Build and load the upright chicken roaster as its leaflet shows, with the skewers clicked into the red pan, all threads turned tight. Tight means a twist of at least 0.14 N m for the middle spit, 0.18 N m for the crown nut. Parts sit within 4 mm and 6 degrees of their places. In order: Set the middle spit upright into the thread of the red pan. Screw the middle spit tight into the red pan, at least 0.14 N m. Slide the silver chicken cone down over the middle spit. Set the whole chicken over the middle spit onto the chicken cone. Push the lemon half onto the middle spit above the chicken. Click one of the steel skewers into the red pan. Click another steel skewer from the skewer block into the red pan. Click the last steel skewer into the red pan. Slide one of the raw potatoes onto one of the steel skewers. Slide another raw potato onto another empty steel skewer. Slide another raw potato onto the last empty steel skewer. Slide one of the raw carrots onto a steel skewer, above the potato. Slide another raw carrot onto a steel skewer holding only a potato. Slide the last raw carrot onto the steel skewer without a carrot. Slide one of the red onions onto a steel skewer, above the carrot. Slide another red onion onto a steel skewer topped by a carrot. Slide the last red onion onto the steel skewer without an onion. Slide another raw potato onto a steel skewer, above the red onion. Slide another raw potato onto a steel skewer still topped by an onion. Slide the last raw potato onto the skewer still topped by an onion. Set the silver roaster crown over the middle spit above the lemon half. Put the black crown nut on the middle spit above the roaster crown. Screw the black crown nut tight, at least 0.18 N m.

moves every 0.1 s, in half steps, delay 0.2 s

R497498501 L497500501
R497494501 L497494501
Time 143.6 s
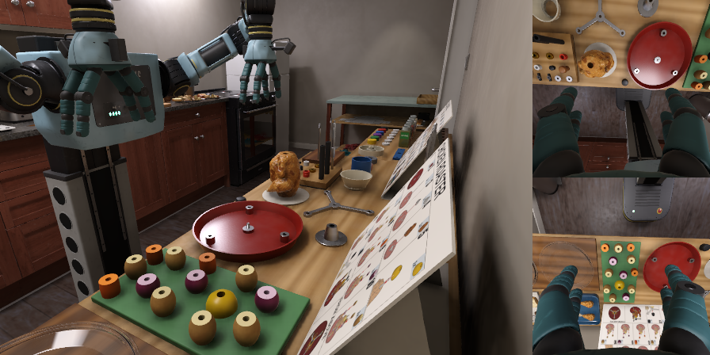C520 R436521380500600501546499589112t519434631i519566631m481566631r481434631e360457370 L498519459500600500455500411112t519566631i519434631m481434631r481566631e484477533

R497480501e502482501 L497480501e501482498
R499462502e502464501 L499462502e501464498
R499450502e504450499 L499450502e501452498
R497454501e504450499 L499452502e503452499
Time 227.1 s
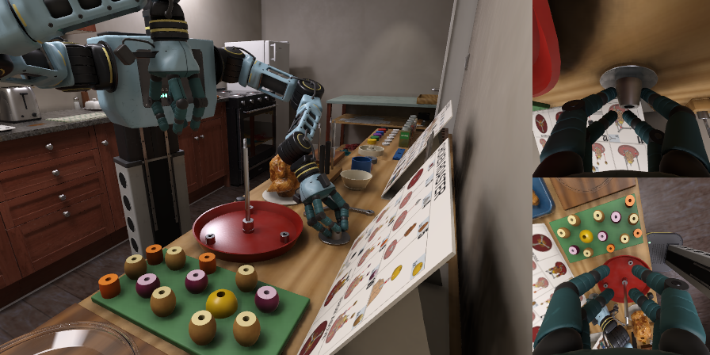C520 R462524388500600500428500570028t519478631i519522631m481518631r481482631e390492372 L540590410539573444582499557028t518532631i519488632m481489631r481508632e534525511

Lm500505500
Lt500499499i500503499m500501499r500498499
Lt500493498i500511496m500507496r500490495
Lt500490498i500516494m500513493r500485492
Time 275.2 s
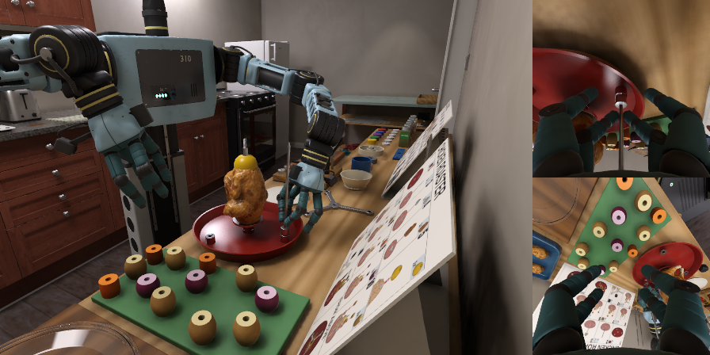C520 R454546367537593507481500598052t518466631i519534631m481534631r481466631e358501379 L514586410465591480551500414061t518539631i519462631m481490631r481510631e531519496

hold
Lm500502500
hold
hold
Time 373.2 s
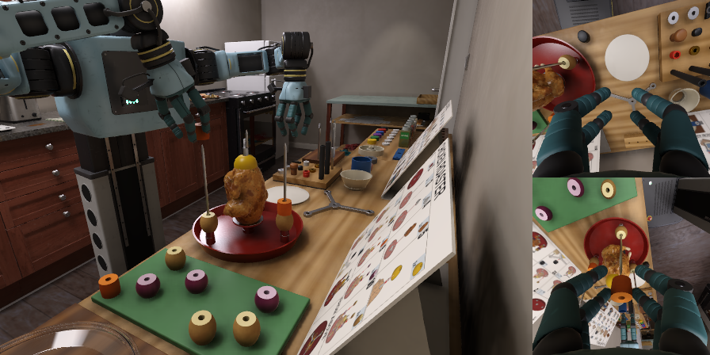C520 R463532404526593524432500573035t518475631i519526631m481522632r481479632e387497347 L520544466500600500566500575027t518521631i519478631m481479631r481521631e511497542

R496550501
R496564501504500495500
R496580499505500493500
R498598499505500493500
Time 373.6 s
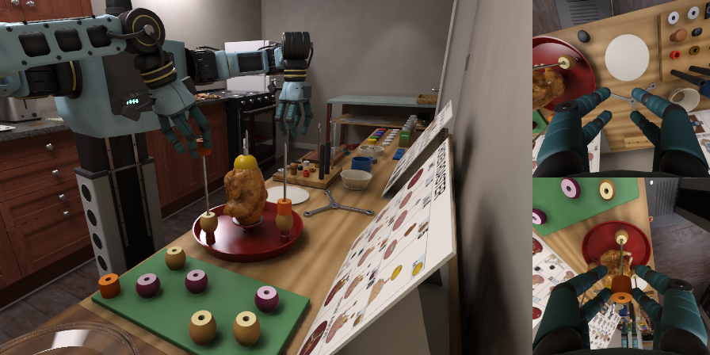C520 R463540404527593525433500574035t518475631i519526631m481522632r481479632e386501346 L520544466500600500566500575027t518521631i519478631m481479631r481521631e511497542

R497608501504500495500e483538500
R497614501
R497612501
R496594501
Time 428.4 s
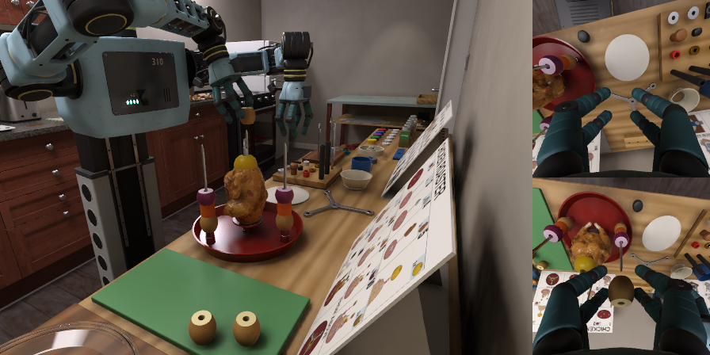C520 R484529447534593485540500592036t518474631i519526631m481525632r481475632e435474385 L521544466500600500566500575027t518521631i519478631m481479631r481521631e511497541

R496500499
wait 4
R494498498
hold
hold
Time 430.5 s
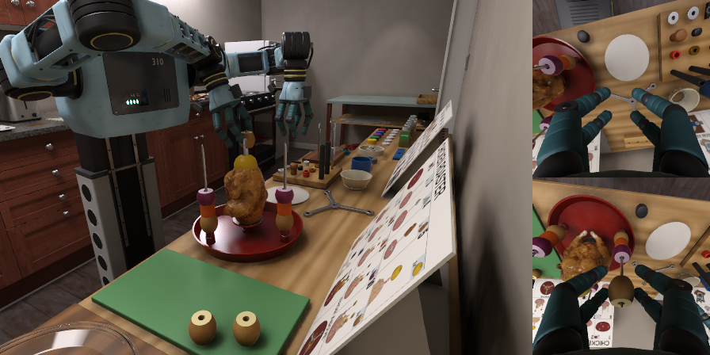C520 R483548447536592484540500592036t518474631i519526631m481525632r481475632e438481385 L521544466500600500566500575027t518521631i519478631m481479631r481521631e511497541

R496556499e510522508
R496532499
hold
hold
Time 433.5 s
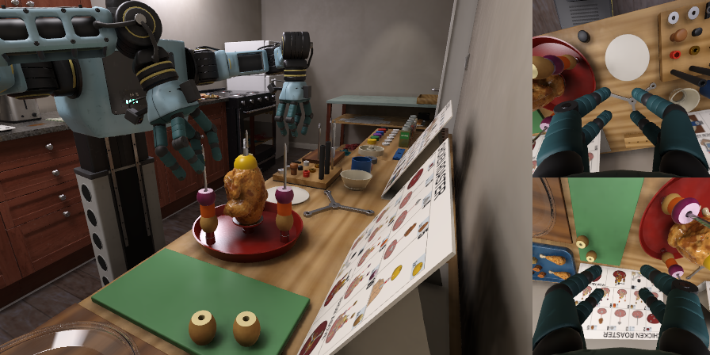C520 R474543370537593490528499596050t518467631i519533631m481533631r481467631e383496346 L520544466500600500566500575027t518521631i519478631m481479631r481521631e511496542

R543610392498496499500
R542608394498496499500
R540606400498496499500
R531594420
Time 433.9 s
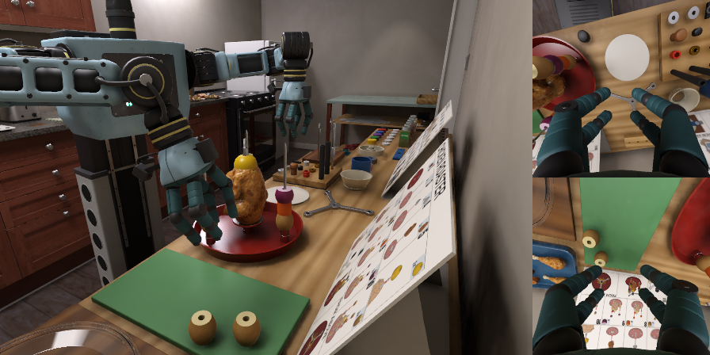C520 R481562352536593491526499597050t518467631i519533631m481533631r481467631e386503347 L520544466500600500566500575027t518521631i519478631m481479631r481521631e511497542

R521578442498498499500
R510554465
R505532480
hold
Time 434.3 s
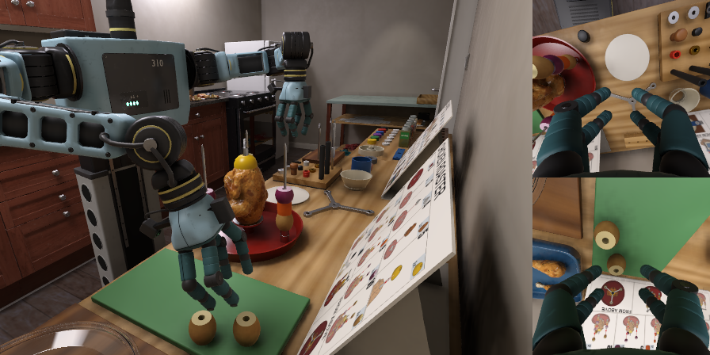C520 R486576341536593492524499597050t518467631i519533631m481533631r481467631e391509347 L520544466500600500566500575027t518521631i519478631m481479631r481521631e511497542

hold
hold
R499500502
hold
hold
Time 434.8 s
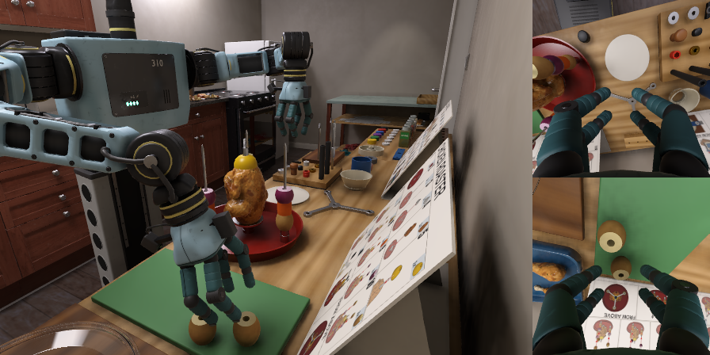C520 R487578340537593491524500597050t518467631i519533631m481533631r481467631e391509348 L520544466500600500566500575027t518521631i519478631m481479631r481521631e511497542

hold
hold
hold
R499498502
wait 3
R500528500
R500554500
R500570500
R497564501
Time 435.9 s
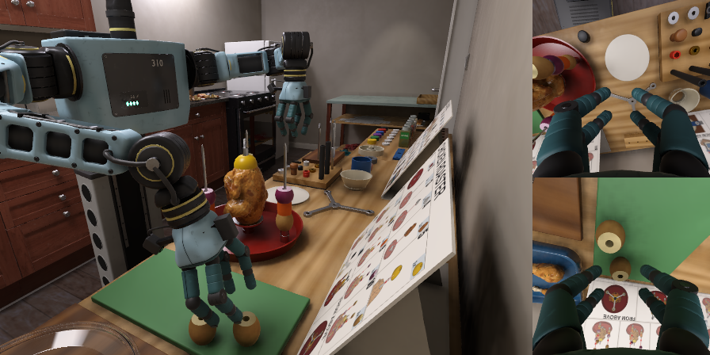C520 R487582340537593491524500597050t518467631i519533631m481533631r481467631e392511348 L520544466500600500566500575027t518521631i519478631m481479631r481521631e511497542

R497540501
R496518501
R496504501
hold
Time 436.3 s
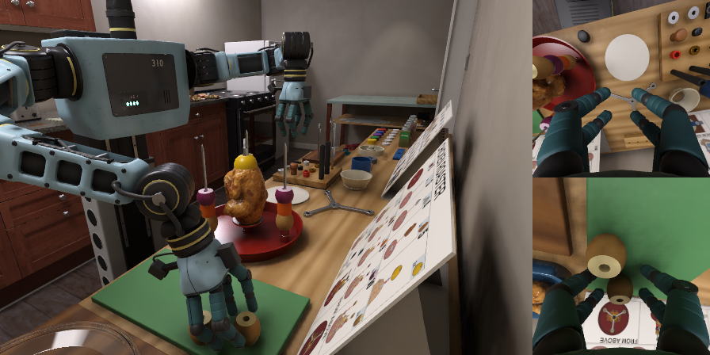C520 R487590340537593491524500597050t518467631i519533631m481533631r481467631e394515349 L520544466500600500566500575027t518521631i519478631m481479631r481521631e511497542

hold
Rt500507500i500494500m500494500r500505500
Rm500495500r500504500
Rt500506500i500494500r500504501
Rm500496500r500504500
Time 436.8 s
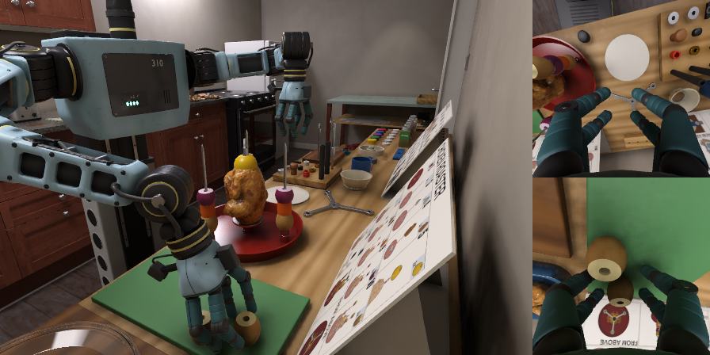C520 R487590340537593491524500597044t518470631i519530632m481531631r481469631e394515349 L520544466500600500566500575027t518521631i519478631m481479631r481521631e511497542

Rm500496500r500504500
Rm500496500r500505500
Rm500496500r500505500
Rm500496500r500505500
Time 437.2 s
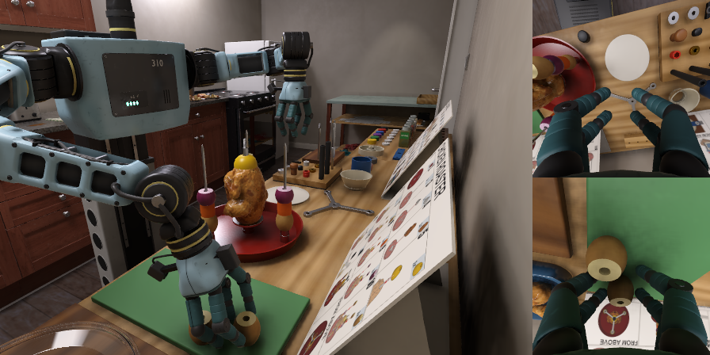C520 R487590340537593491524500597036t518474631i519526632m481526631r481473631e394515349 L520544466500600500566500575027t518521631i519478631m481479631r481521631e511497542

Rm500496500r500505500
Rm500495500
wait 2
R501466504
R502430511500496500500
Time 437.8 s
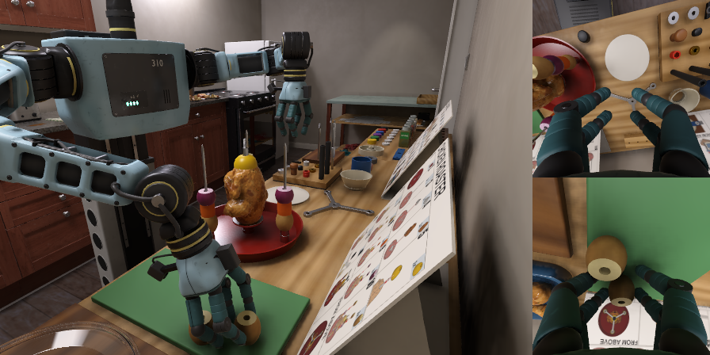C520 R487590340537593491524500597036t518474631i519526632m481525632r481475632e394515349 L520544466500600500566500575027t518521631i519478631m481479631r481521631e511497542

R509400533500484500500
R515390558500470500500e504456495
R522386580499458502500
R526386594499450502500
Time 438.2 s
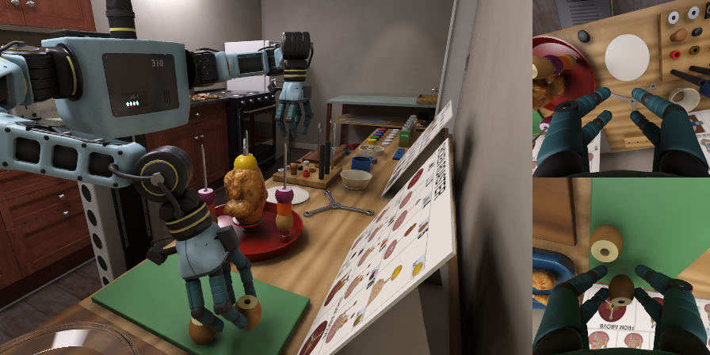C520 R488579343537593493519500598036t518474631i519526632m481525632r481475632e392510348 L520544466500600500566500575027t518521631i519478631m481479631r481521631e511497542

R529386604501446503500
R532386607502442501500
R531384609502442501500
R531384609500442500500
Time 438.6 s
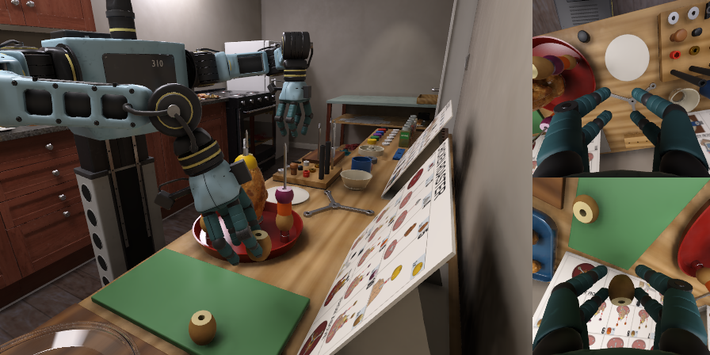C520 R493560358537593503491501600036t518474631i519526632m481525632r481475632e397503348 L520544466500600500566500575027t518521631i519478631m481479631r481521631e511497542

R533388611500442500500e563454527
R534394614500442500500
R536406621502442501500
R535424627502442501500
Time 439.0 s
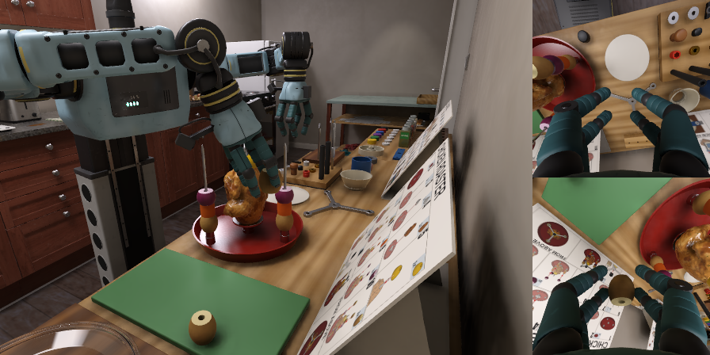C520 R498541377534593515458501591036t518474631i519526632m481525632r481475632e407496352 L520544466500600500566500575027t518521631i519478631m481479631r481521631e511498541

R533454616502450501500
R527478597501460498500
R517494565501474498500
R508498537501486498500
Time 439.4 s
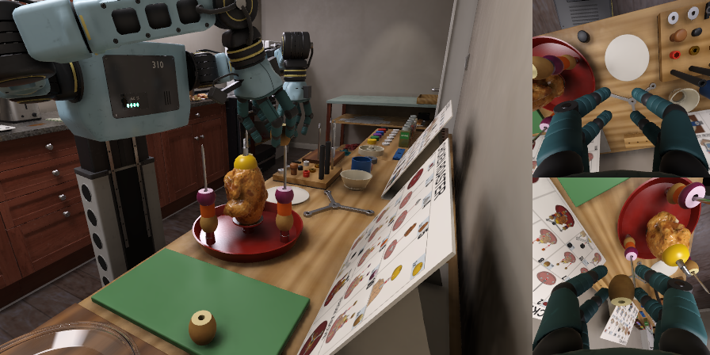C520 R505529398526593525431500573036t518474631i519526632m481525632r481475632e420492361 L521544466500600500566500575027t518521631i519478631m481479631r481521631e511498541

hold
hold
R497500501
hold
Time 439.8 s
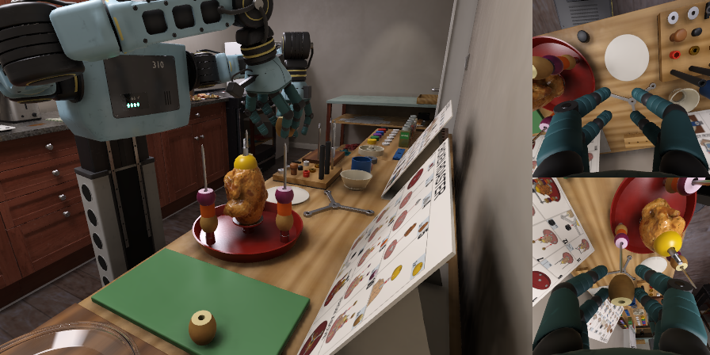C520 R507528404524593528425500566036t518474631i519526632m481525632r481475632e423493363 L521544466500600500566500575027t518521631i519478631m481479631r481521631e511498541

hold
hold
R496498499
hold
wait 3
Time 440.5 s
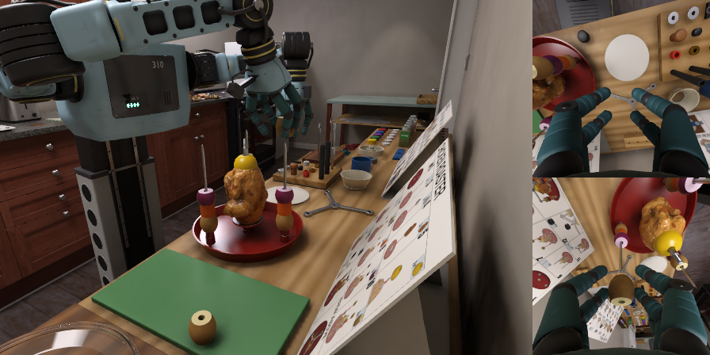C520 R507529405525593528425500566036t518474631i519526632m481525632r481475632e423493363 L521544466500600500566500575027t518521631i519478631m481479631r481521631e511498541

hold
R496498499
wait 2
R496516499e499502497
R497532497501498498500
R497540497
R496540499
R496538501
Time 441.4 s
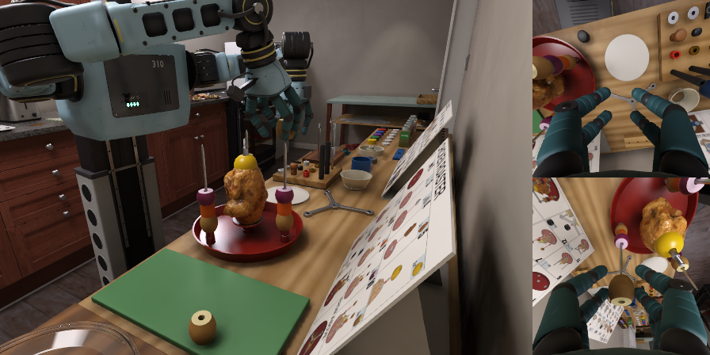C520 R507532404525593528425500566036t518474631i519526632m481525632r481475632e422494362 L521544466500600500566500575027t518521631i519478631m481479631r481521631e511497542

R496542501
R496556499503500499500
R496572499503500497500
R496584499504500495500e493538491
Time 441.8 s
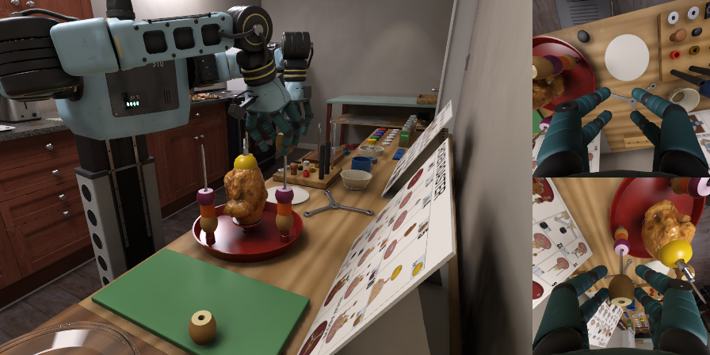C520 R507539404525593528425500566036t518474631i519526632m481525632r481475632e422498361 L521544466500600500566500575027t518521631i519478631m481479631r481521631e511497542

R496588499503500497500
R496574499
R496554499
R496530501
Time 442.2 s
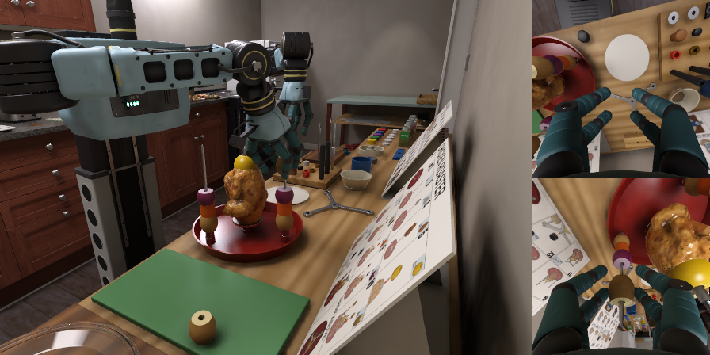C520 R507553404526592530425500566036t518474631i519526632m481525632r481475632e420505360 L521544466500600500566500575027t518521631i519478631m481479631r481521631e511498542

hold
hold
hold
R498502499
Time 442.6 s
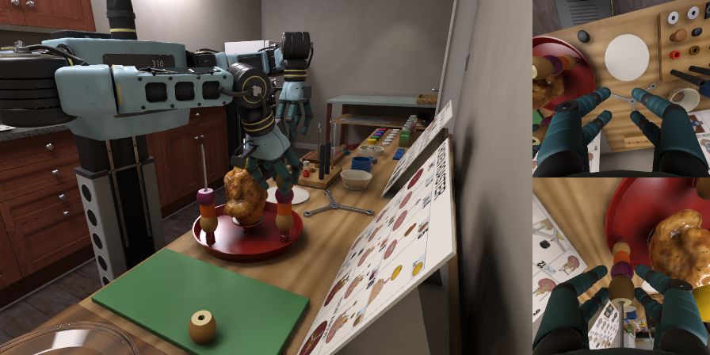C520 R507559404527591530425500566036t518474631i519526632m481525632r481475632e420506360 L521544466500600500566500575027t518521631i519478631m481479631r481521631e511498542

hold
Rm500498500r500502500
Rm500501500r500499500
Rt500498500i500502500m500502500r500498500
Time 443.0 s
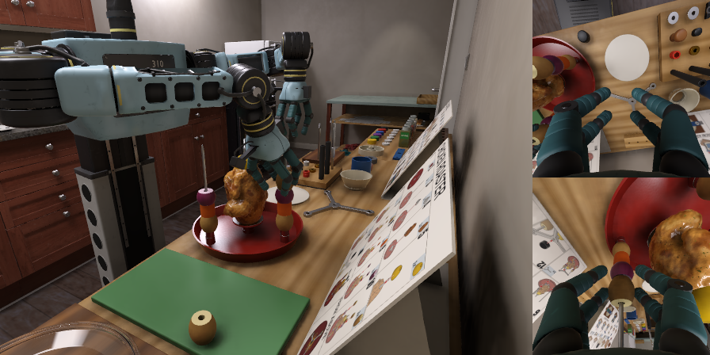C520 R507559404527591530425500566036t518474631i519526632m481525632r481475632e420507360 L521544466500600500566500575027t518521631i519478631m481479631r481521631e511498542

R496498499t500495500i500505500m500504500r500496500
R485496484501504498500t500492500i500508500m500510499r500491499
R465490460501508498500t500495500i500506500m500507499r500493499
R446494432500526500500i500503500m500504499r500496499
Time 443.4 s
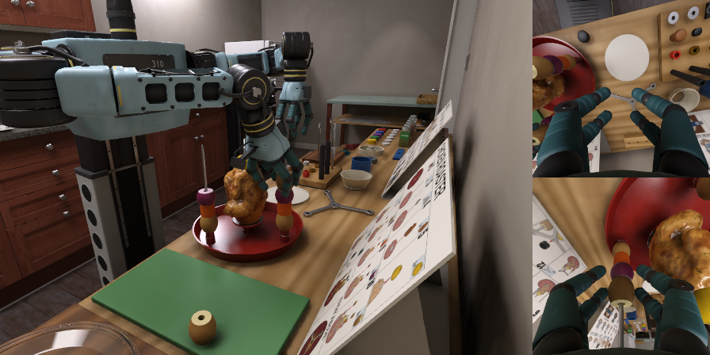C520 R506559404527591530425500566044t518470631i519530632m481530632r481470632e420507359 L521544466500600500566500575027t518521631i519478631m481479631r481521631e511498542

R433504408500552500500e411492451
R429520394499578502500e403492455
R431530389499594502500e405492462
R434538387499602502500m500499500r500501500e418496473
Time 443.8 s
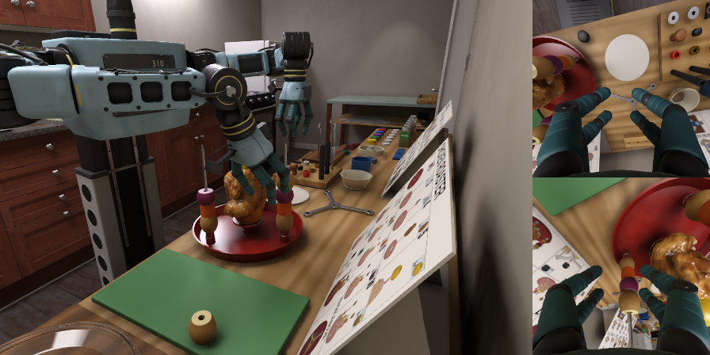C520 R497559389534591522445500583049t518468631i519533632m481533632r481467632e406506352 L521544466500600500566500575027t518521631i519478631m481479631r481521631e511497542

R436538386499606502500
R438538387501608503500
R438538387501608503500
R438540389501606503500
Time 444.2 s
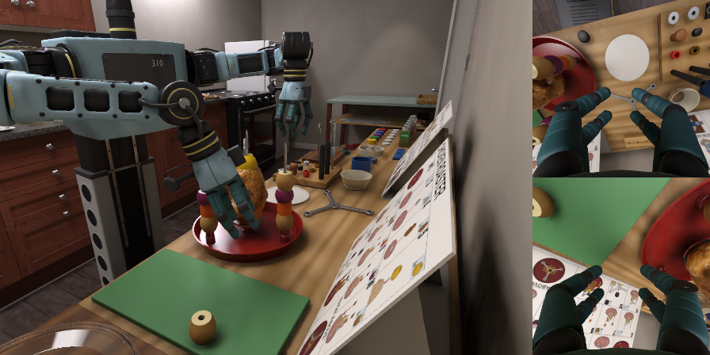C520 R486566369539592499503500600049t518468631i519533632m481533632r481467632e392506347 L520544466500600500566500575027t518521631i519478631m481479631r481521631e511497542

R441540392499604502500
R448540403499592502500
R459540424499574502500
R471534449499550502500
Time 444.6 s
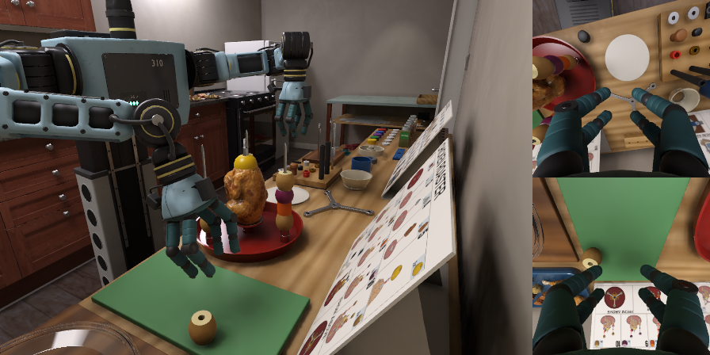C520 R476573350531592478560500580049t518468631i519533632m481533632r481467632e385508347 L520544466500600500566500575027t518521631i519478631m481479631r481521631e511497542

R485524471500528500500
R492512487498514499500
hold
hold
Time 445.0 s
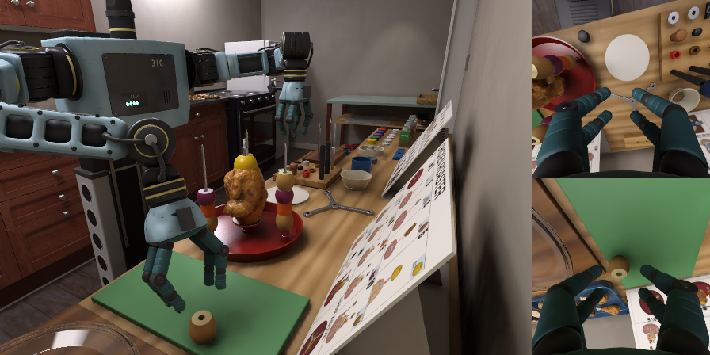C520 R472578343525593471576500565049t518468631i519533632m481533632r481467632e385510347 L520544466500600500566500575027t518521631i519478631m481479631r481521631e511497542

R497500501
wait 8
R499498502
hold
hold
hold
R499528502502500501500e510504501
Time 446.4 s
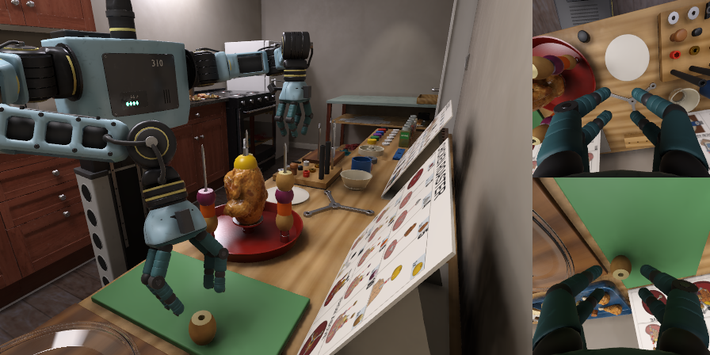C520 R472578343524592470577500564049t518468631i519533632m481533632r481467632e385510347 L520544466500600500566500575027t518521631i519478631m481479631r481521631e511497542

R499554504e516514503
R497568503e518518504
R497562501e513522505
R497540501
hold
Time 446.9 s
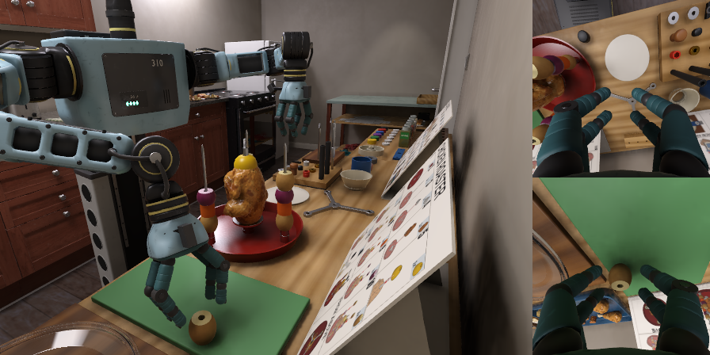C520 R472587343524593471577500564049t518468631i519533632m481533632r481467632e387513347 L520544466500600500566500575027t518521631i519478631m481479631r481521631e511497542

hold
hold
Rt500507500i500494500m500494500r500506500
Rm500495500r500505500
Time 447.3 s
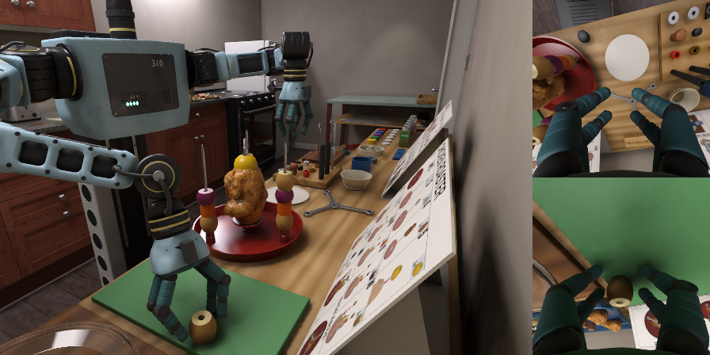C520 R472590343524593471577500564049t518468631i519533632m481533632r481467632e388514348 L520544466500600500566500575027t518521631i519478631m481479631r481521631e511497542

Ri500494500m500495500r500505500
Rm500495500r500505500
Rm500495500r500505500
Rm500495500r500505500
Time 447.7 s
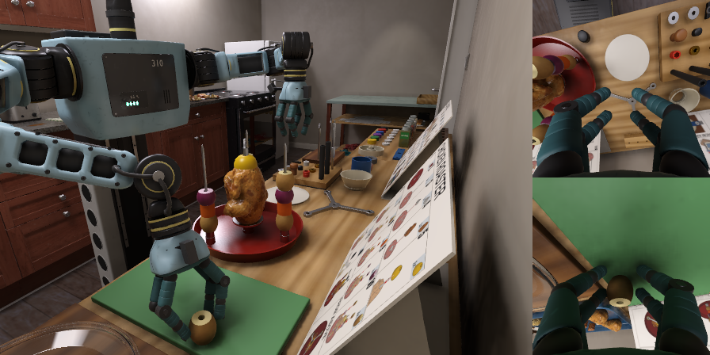C520 R472590343524593471577500564037t518474631i519527632m481527632r481473632e387514348 L520544466500600500566500575027t518521631i519478631m481479631r481521631e511497542

Rm500495500r500505500
Rm500494499r500505499
Rr500505499
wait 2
R499466504500498500500
R497434509500492500500
R494404530500476500500
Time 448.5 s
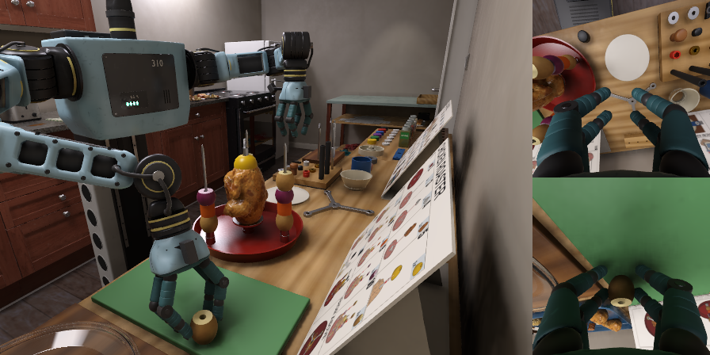C520 R472590343524593471577500564036t518474631i519526632m481525632r481475632e387513348 L520544466500600500566500575027t518521631i519478631m481479631r481521631e511497542

R490394552500456500500
R485388571500438500500
R483386585500426500500
R482386593500418500500
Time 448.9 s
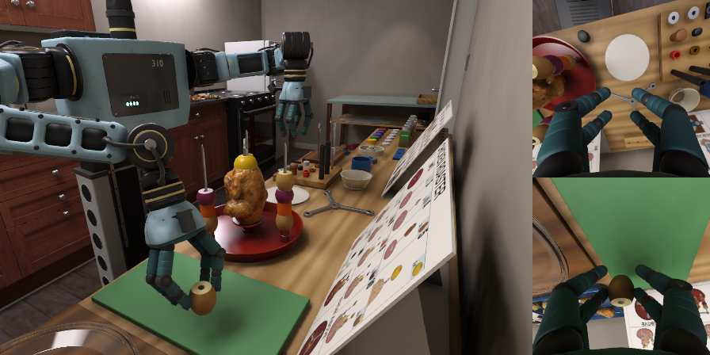C520 R472575349528593475565500576036t518474631i519526632m481525632r481475632e381507346 L520544466500600500566500575027t518521631i519478631m481479631r481521631e511497542

R482386598499414502500e475460500 Le501498498
R483386600499412502500e483458500
R485386601502410501500
R483388602502410501500
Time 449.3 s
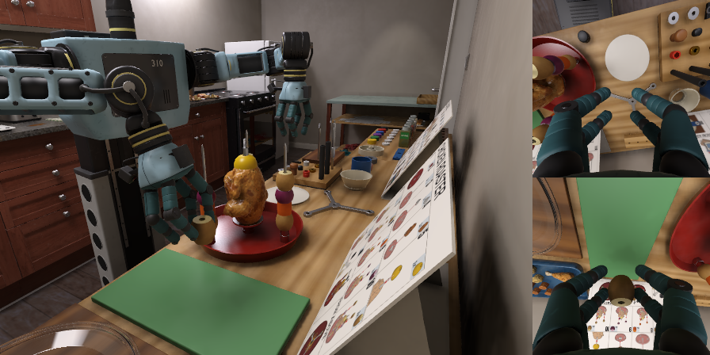C520 R469555365536593491524500597036t518474631i519526632m481525632r481475632e376501346 L520544466500600500566500575027t518521631i519478631m481479631r481521631e511497542

R484392605502410501500
R481404614500408500500
R481422620502408501500
R483450613502420501500
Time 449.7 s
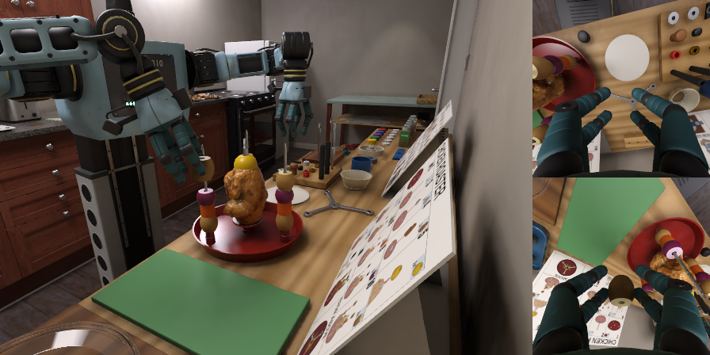C520 R466537382536593510472500596036t518474631i519526632m481525632r481475632e378495347 L520544466500600500566500575027t518521631i519478631m481479631r481521631e511497541

R485476595502438501500
R489492566502460501500
R492498540502478501500
R496500518500490500500
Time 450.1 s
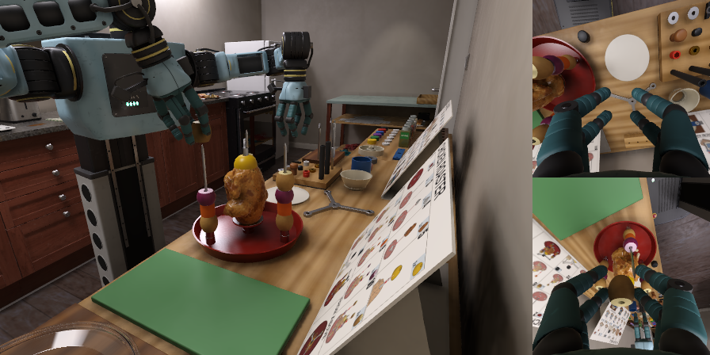C520 R464529401528593524434500575036t518474631i519526632m481525632r481475632e386493347 L521544466500600500566500575027t518521631i519478631m481479631r481521631e511497541

hold
hold
hold
hold
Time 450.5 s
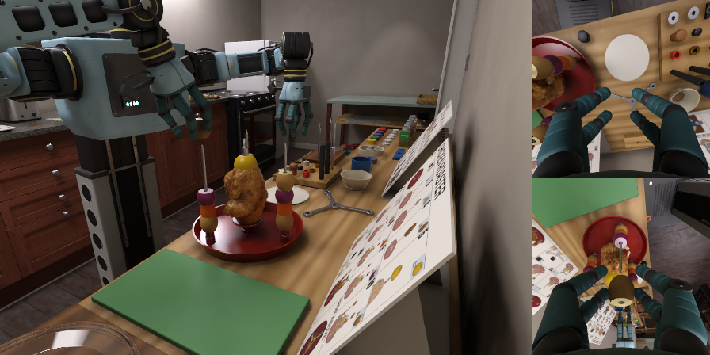C520 R463529404526593526429500570036t518474631i519526632m481525632r481475632e387493347 L520544466500600500566500575027t518521631i519478631m481479631r481521631e511497541

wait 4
R496514499503500499500e494502500
R496530499e492506499
R496540499
R498540499
R498540499
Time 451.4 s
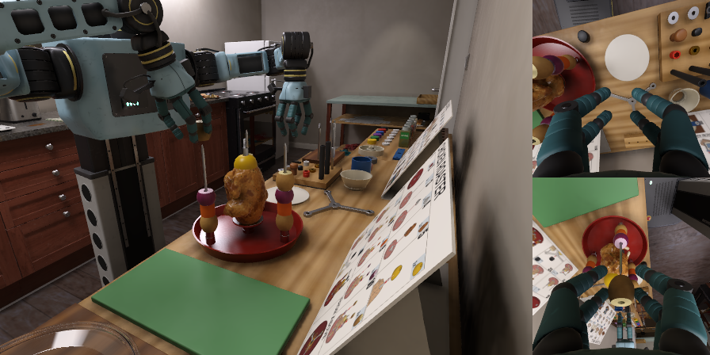C520 R463532404526593527429500570036t518474631i519526632m481525632r481475632e386494347 L520544466500600500566500575027t518521631i519478631m481479631r481521631e511497542

R497542501
R497556501501498498500
R496572501503498497500
R496584501504500495500
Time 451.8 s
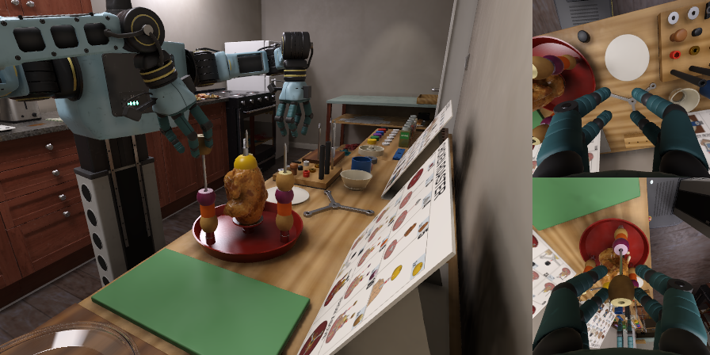C520 R463539404526593527429499570036t518474631i519526632m481525632r481475632e385498347 L520544466500600500566500575027t518521631i519478631m481479631r481521631e511497542

R496586501504500495500
R498572499
R497554501
R497532501
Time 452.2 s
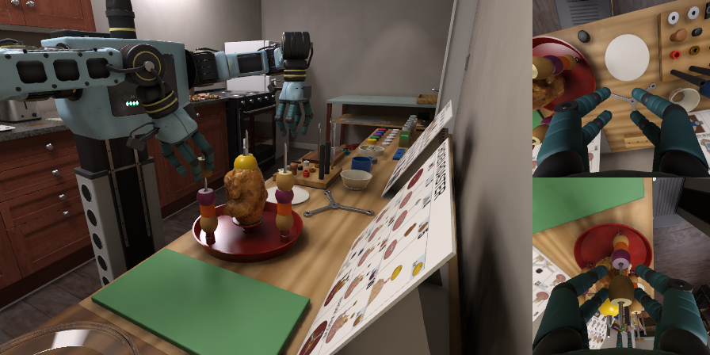C520 R463553404528591530428499570036t518474631i519526632m481524632r481475632e383504346 L520544466500600500566500575027t518521631i519478631m481479631r481521631e511497542

hold
hold
hold
Lt500502501i500498501m500498501r500502501
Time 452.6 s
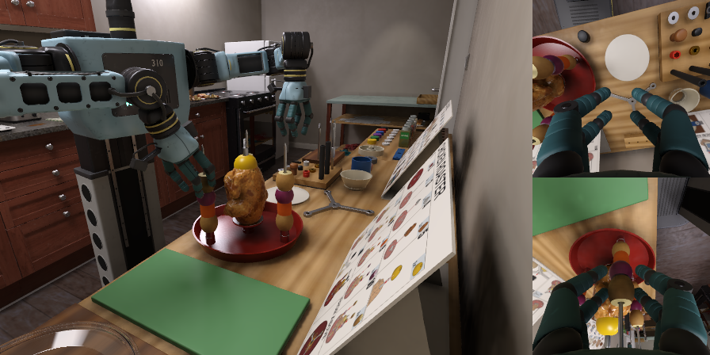C520 R463559404529591530428500569036t518474631i519526632m481524632r481475632e383506346 L520544466500600500566500575027t518521631i519478631m481479631r481521631e511497542

Lt500513503i500488503m500487503r500513503
Lt500526503i500476503m500471503r500529503
Lt500536500i500463500m500465501r500535501
Lt500532497i500466497m500467497r500533497
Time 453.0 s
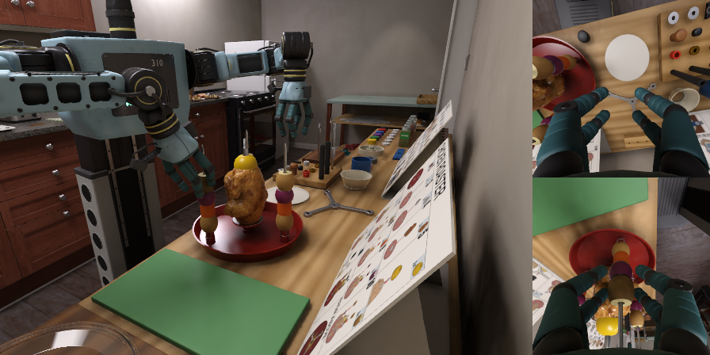C520 R463559404529591530428500570036t518474631i519526632m481524632r481475632e383506346 L520544466500600500566500575050t518534634i519468634m481467634r481533634e511497541

hold
hold
hold
hold
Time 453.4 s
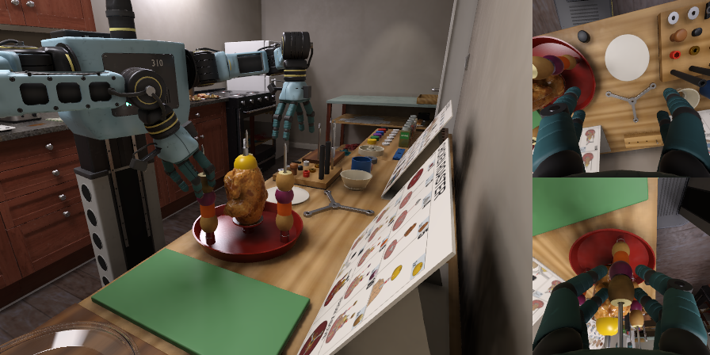C520 R463559404529591530428500570036t518474631i519526632m481524632r481475632e383506346 L520544466500600500566500575112t518566631i519436632m481436632r481564632e511497541

Rm500497500r500502500 L527528490500496500500t500488500i500511500m500511500r500489500
R498500499m500501500r500501500 L557558478500490500500
Rt500498500i500502500m500502500r500498500 L587590465500486500500t500490499i500510499m500510499r500489499
R496498494t500495500i500505500m500504500r500496500 L601604460500484500500t500490499i500509499m500509499r500490499
